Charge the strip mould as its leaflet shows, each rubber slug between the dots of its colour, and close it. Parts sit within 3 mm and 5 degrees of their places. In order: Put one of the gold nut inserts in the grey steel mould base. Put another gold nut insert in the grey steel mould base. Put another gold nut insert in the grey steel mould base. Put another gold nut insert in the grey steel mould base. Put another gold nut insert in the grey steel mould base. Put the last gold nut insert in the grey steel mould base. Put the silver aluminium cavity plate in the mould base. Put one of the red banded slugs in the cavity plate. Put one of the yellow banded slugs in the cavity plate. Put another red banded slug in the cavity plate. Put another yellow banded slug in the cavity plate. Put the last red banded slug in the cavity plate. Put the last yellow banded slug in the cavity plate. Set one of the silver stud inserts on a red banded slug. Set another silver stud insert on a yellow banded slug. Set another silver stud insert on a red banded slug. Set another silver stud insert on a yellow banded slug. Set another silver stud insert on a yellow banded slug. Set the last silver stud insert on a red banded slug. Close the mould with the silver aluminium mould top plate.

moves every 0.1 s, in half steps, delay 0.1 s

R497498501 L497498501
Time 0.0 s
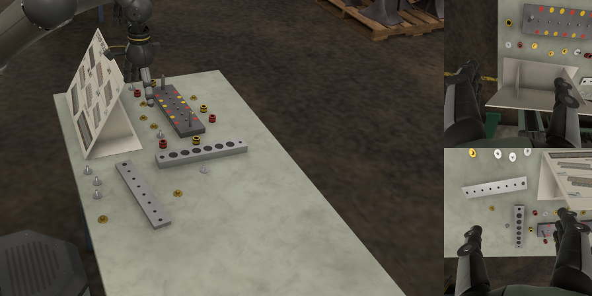C537 R446672553500600499456501590126t500425645i523574647m500574647r477574647e411587488 L417676665500600500544500410126t500576645i523426647m500426647r477426647e343589675

R497494501 L497494501
R498484499e503486504 L496484498e505488498
R496468498e503470504 L496470498e505472498
R496456500e502460505 L496456500e504462497
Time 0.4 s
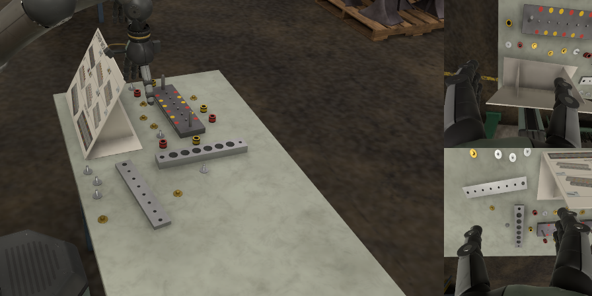C537 R446670553500600499456500590126t500425645i523574647m500574647r477574647e411585488 L417674665500600500544500410126t500576645i523426647m500426647r477426647e343588675

R496446500e499456506 L496446500e504456493
R497450501e501456507 L497450501e505458496
R497456501e503458506 L497456501e506460497
R498460499e503460506 L498460499e505462498
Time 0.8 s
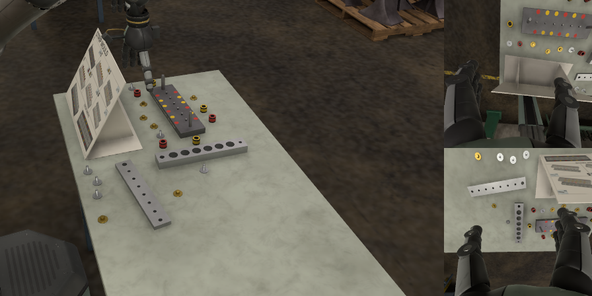C537 R446660553500600500456500590126t500425645i523574647m500574647r477574647e411576488 L417664665500600500544500410126t500576645i523426647m500426647r477426647e343578675

R498460499e502460505 L498460499e505462498
R498458499e502460505 L498458499e505462498
R496458500e502460505 L496458500e505462498
R496458500e503460506 L496458500e505462498
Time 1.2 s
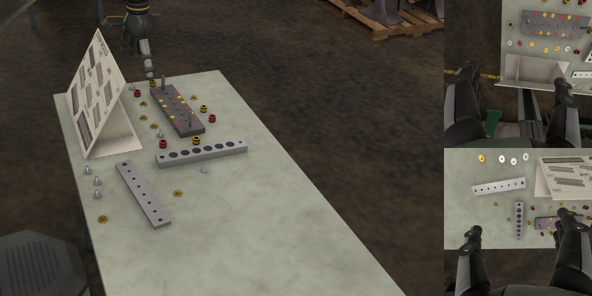C537 R446650553500600499456501590126t500425645i523574647m500574647r477574647e411567488 L417654665500600500544500410126t500576645i523426647m500426647r477426647e343569675

R496458500e504460505 L497458501e505460498
R497466501e506464506 L497466501e507464499
R497478501e506472506 L498478499e506476501
Re506490506
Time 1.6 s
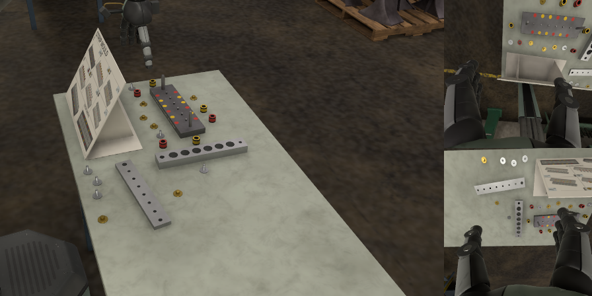C537 R446643553500600499456500590126t500425645i523574647m500574647r477574647e411558488 L417647665500600500544500410126t500576645i523426647m500426647r477426647e343560675

hold
L496500500
hold
hold
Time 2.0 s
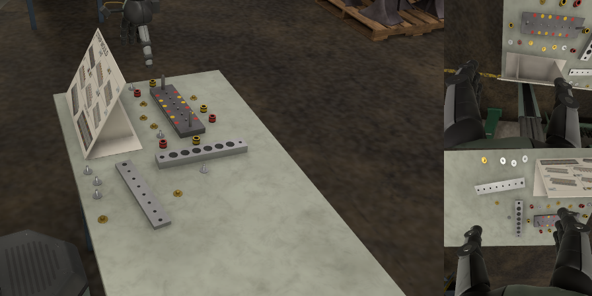C537 R446642553500600499456501590126t500425645i523574647m500574647r477574647e412557488 L417646665500600500544500410126t500576645i523426647m500426647r477426647e344559675

Li500499500r500499500
Li500493497r500493497
R498498499 Li500486493r500486493
Li500482490r500482490
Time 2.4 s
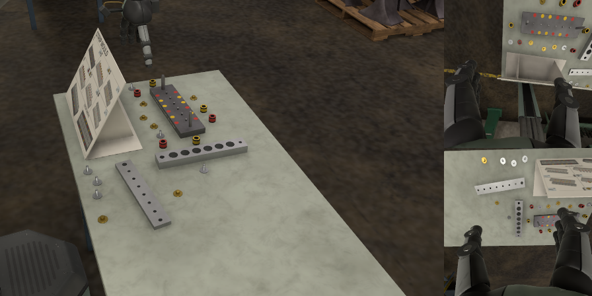C537 R446642553500600499456500590126t500425645i523574647m500574647r477574647e411557488 L417646665500600500544500410126t500576645i523422645m500426647r477422645e343559675

Li500480487r500480487
Li500485490r500485490
Li500491492r500491492
hold
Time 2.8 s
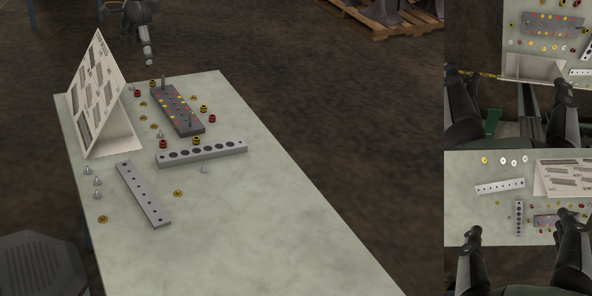C537 R446642553500600499456501590126t500425645i523574647m500574647r477574647e411557488 L417646665500600500544500410126t500576645i523401633m500426647r477401633e344559675

Li500498498r500498498
L500508496t500497500m500503500
L506530485t500494500m500506500
L511554472t500491500m500509500
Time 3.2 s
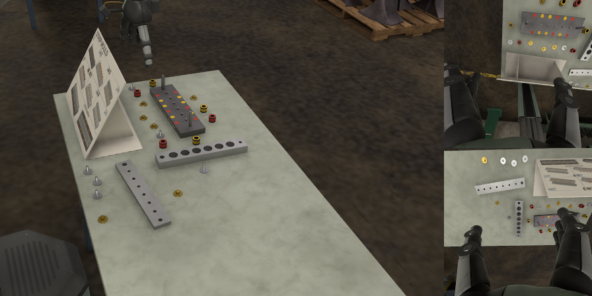C537 R446642553500600499456501590126t500425645i523574647m500574647r477574647e411557488 L417647664500600500544500410126t500575645i523400632m500427647r477400632e344560675

L516574461t500490500m500510500
L519586456t500490500m500510500
L520586454t500492500m500510500
L520586454t500494500m500511500
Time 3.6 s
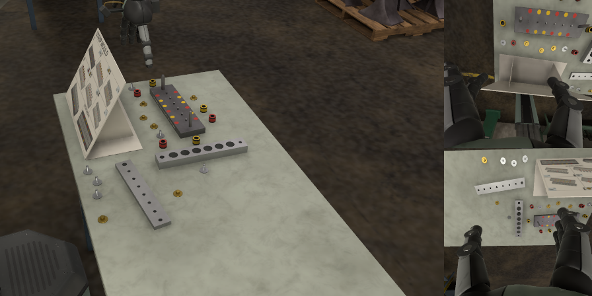C537 R446642553500600499456501590126t500425645i523574647m500574647r477574647e411557488 L422665655499600500544500410104t500562646i523400631m500441647r477400631e351568675

L519586456t500494500m500511500
L519586456t500494499m500511499
L519586456t500493499m500511494
L519584456t500492499m500511489
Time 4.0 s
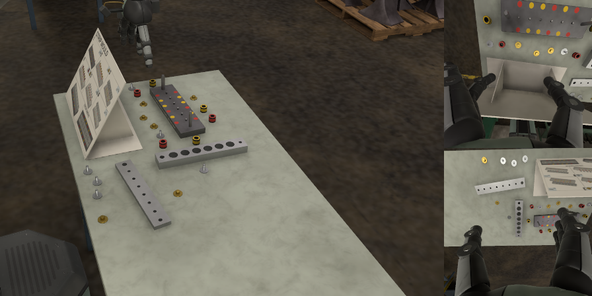C537 R446642553500600499456501590126t500425645i523574647m500574647r477574647e411557488 L427684645499600500544501410083t500555645i523400631m500455646r477400631e362579670

L519584456t500491500m500510487
L519588456t500491497m500510490
L519586456t500491493m500506494
L517586455t500491490
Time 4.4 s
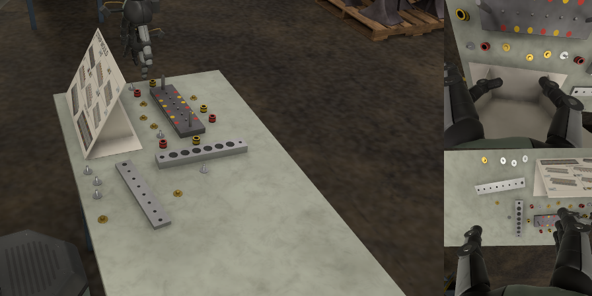C537 R446642553500600499456501590126t500425645i523574647m500574647r477574647e411557488 L432704636499600500544501410059t500545644i523400631m500469632r477400631e371592663

L518584457t500491487m500503499
L517576459t500491490m500503500
L512558468499502497500t500492494m500501500
L507540479t500499503i500499499m500507498r500499499e508548477
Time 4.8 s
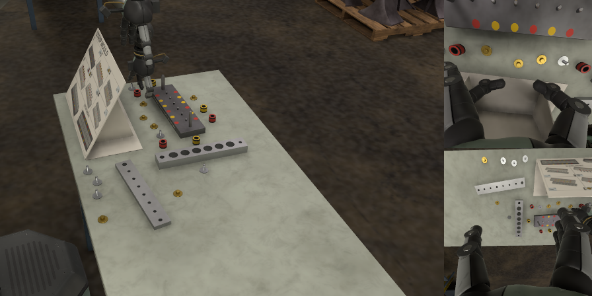C537 R446642553500600499456500590126t500425645i523574647m500574647r477574647e411557488 L436721626499600500544500410043t500533630i523400631m500472631r477400631e378607652

L500518491t500505504i500498498m500501500r500498498
Lt500502499
Lt500497497
hold
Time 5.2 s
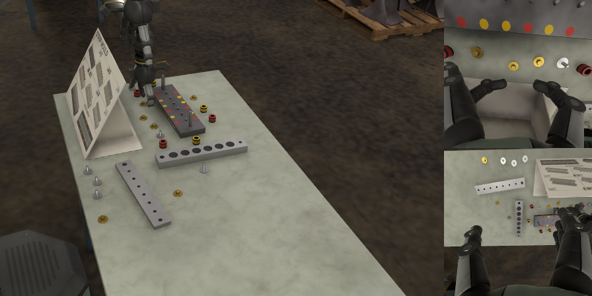C537 R446642553500600499456500590126t500425645i523574647m500574647r477574647e411557488 L437725624500600500543500410042t500534632i523400632m500475630r477400632e379612650

hold
Lt500497499
L496496503i500496496r500496496
L494496503t500498500
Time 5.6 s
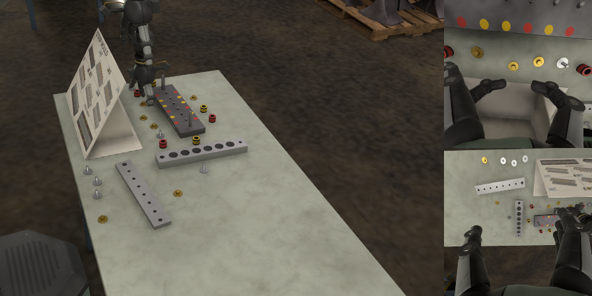C537 R446642553500600499456500590126t500425645i523574647m500574647r477574647e411557488 L437725624500600500543500410039t500530629i523400632m500474630r477400632e378612650

hold
Li500497498r500497498
L497498501
hold
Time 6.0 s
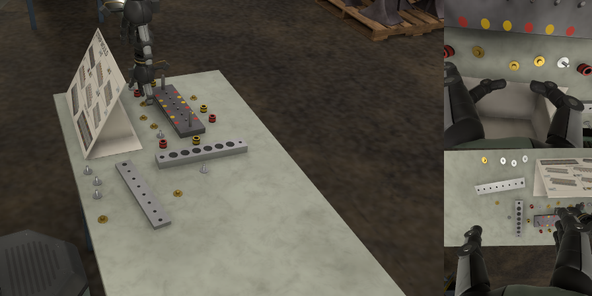C537 R446642553500600499456500590126t500425645i523574647m500574647r477574647e411557488 L437725624500600500543500410037t500528629i523399631m500474630r477399631e378612650

B501497494
B504491481
B507483467
B510475453
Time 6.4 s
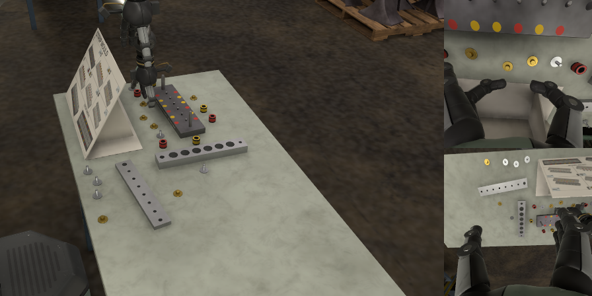C537 R446642547500600499460501592126t500425645i523574647m500574647r477574647e411557484 L440725619500600499540499408037t500528629i523398629m500474630r477398629e382612647

B512469442
B514466435
B514464431
B513463430
